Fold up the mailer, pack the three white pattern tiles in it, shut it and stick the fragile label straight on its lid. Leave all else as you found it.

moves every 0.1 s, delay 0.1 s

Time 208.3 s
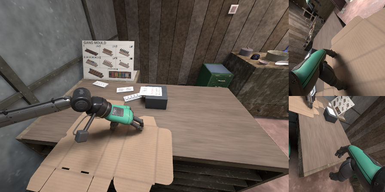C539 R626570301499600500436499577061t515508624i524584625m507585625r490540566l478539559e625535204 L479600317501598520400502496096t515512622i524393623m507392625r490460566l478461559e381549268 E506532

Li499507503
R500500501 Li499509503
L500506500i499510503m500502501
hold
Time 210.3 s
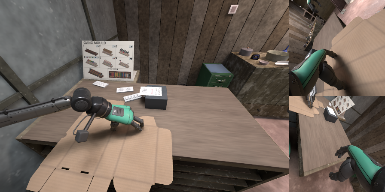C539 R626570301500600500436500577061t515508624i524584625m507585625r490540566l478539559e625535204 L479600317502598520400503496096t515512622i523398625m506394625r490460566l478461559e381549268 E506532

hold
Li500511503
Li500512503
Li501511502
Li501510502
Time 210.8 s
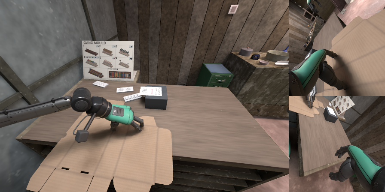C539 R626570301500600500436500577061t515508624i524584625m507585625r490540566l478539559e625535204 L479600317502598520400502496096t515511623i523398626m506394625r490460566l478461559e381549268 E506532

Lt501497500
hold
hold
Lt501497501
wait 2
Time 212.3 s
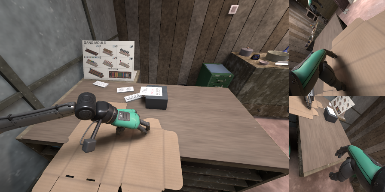C539 R626570301500600500436500577061t515508624i524584625m507585625r490540566l478539559e625535205 L487600311504598520400505492096t512513622i521402626m506394625r490460566l478461559e383551271 E506532

L532508482499492502500t507495501i504506501
L534508486499490501500t507496501i504507502e528516526
L534509491499488501500t507496501i504508502
L533509496499486502500t508496501
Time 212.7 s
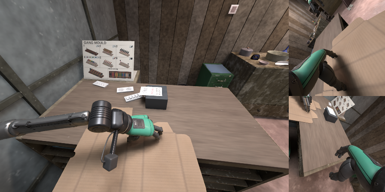C539 R626570301500600500436500577061t515508624i524584625m507585625r490540566l478539559e625535205 L500600304502598521402505482096t513513622i523401626m506394625r490460566l478461559e392557279 E506532

L531509502498485502500
L528509506499485501500
L524509508499486501500t506495501
L517509507499488502500t509495501i500506501
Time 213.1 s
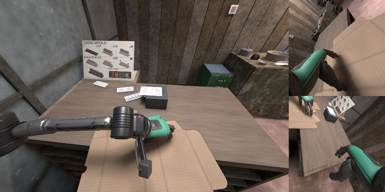C539 R626570301500600500436500577061t515508624i524584625m507585625r490540566l478539559e625535205 L512600304499598520407506464096t512513622i527402626m506394625r490460566l478461559e405563288 E506532

L511509505499491503500
Li496506501
L502509502
Li494507501
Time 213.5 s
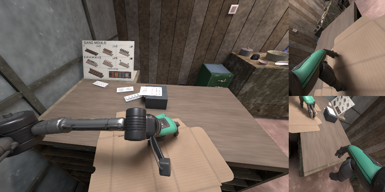C539 R626570301500600500436500577061t515508624i524584625m507585625r490540566l478539559e625535205 L516600306497598520411506455096t511512622i528401626m506394625r490460566l478461559e412565291 E506532

hold
Li496508502
Li497509502
hold
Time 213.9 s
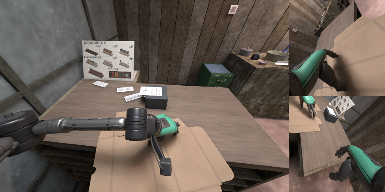C539 R626570301500600500436500577061t515508624i524584625m507585625r490540566l478539559e625535205 L516600306496598520411505455096t512512622i523402626m506394625r490460566l478461559e412565292 E506532

Li499506501
Li499505501
hold
Li500504500
Li501504500
Li501504501
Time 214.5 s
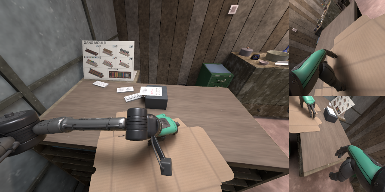C539 R626570301500600500436500577061t515508624i524584625m507585625r490540566l478539559e625535205 L516600306495598520411505454096t512512622i521402626m506394625r490460566l478461559e412565292 E506532

Li502504501
Li502505501
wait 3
Li502506501
Li502507502
hold
hold
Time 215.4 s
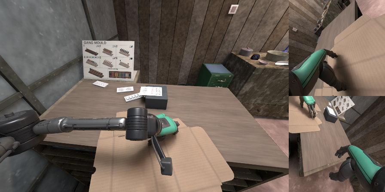C539 R626570301500600500436500577061t515508624i524584625m507585625r490540566l478539559e625535205 L516600306495598520411505454096t513512622i523402626m506394625r490460566l478461559e413565292 E506532

Li502507501
Li502506501
hold
hold
hold
hold
hold
Lt508496501
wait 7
Lt507496501
hold
hold
hold
L504509500499497501500
L507509501499494501500
L512509504498490501500
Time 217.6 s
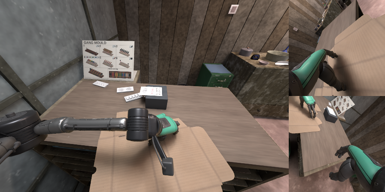C539 R626570301500600500436500577061t515508624i524584625m507585625r490540566l478539559e625535205 L517600306495598520412506452096t512512622i524402626m506394625r490460566l478461559e413565292 E506532

L517509506498487501500
L520509507498484501500i499505501
L521509508499483502500
L521509508499482502500i498505501e537504507
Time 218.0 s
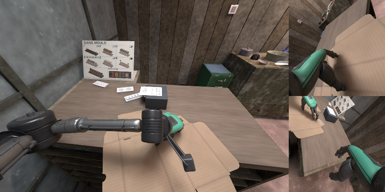C539 R626570301500600500436500577061t515508624i524584625m507585625r490540566l478539559e625535205 L523600308493598518422506438096t511512622i525402626m506394625r490460566l478461559e422567294 E506532

L520509507499482501500t509496501e536503506
L519509505499482501500i499505501
L519508504499483501500
L519508504499483501500
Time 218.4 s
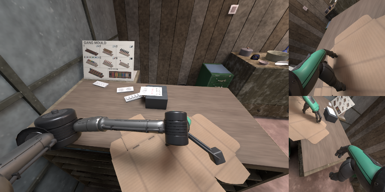C539 R626570301500600500436500577061t515508624i524584625m507585625r490540566l478539559e625535205 L531600310488598516438505422096t511512622i523402626m506394625r490460566l478461559e436568297 E506532

L518508503499483501500
L518508502499483501500i501506501
L518508501499483501500
L518508500499483500500i501506501
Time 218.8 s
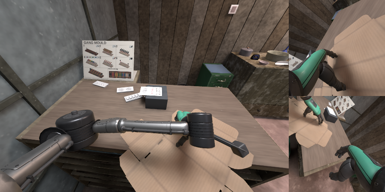C539 R626570301500600500436500577061t515508624i524584625m507585625r490540566l478539559e625535205 L538600311485598512457505410096t511511622i522401626m506394625r490460566l478461559e449570297 E506532

L518508498499483500500e532495495
L518508498499482500500t510497501e532488497
L519508498499482501500i501507502e533486497
L521508498499483501500t511498501i501508502e534487494
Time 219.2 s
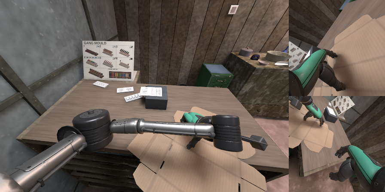C539 R626570301500600500436500577061t515508624i524584625m507585625r490540566l478539559e625535205 L545600311483598508478504403096t510511622i523400626m506394625r490460566l478461559e462567295 E506532

L523508498499483500500e535486492
L525508501499485500500e534484490
L526508505499488500500e533483489
L526507513500494500500t512498501e526483490
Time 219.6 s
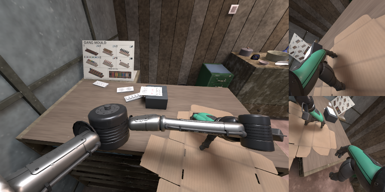C539 R626570301500600500436500577061t515508624i524584625m507585625r490540566l478539559e625535205 L554600310481598504498504400096t510510622i522400626m506394625r490460566l478461559e476560293 E506532

L524507521500500500500i503508502e519488491
L518507529499505499500t512497501e510492496
L513507533498508499500i502506501
L508508534499509500500
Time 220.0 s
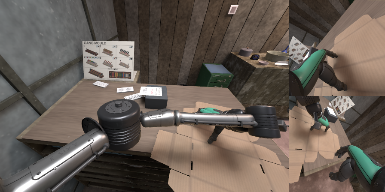C539 R626570301500600500436500577061t515508624i524584625m507585625r490540566l478539559e625535205 L562600318481598505496504400096t517514622i523402627m506394625r490460566l478461559e484554290 E506532

L504508533500507500500t503495501i503504501
L501508527500504500500i503505501
L500508519t500494501i502504501
L500508512t498494501i502503500
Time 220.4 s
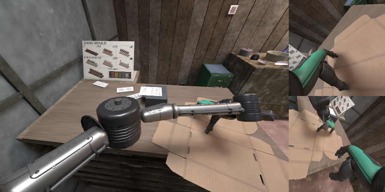C539 R626570301500600500436500577061t515508624i524584625m507585625r490540566l478539559e625535205 L564600329482598507487504401096t520514622i524402627m506394625r490460566l478461559e484552290 E506532

Lt498494501
Lt497494501
Lt497494501i501505501
L498508504t497494501
Lt496494501i500506502
hold
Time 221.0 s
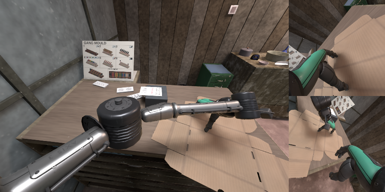C539 R626570301500600500436500577061t515508624i524584625m507585625r490540566l478539559e625535205 L564600330482598506487504401096t519514622i524402626m506394625r490460566l478461559e485552290 E506532

Lt496494501
Lt496494501i500503500
Lt496494501i500502500
Lt496494501i501501500
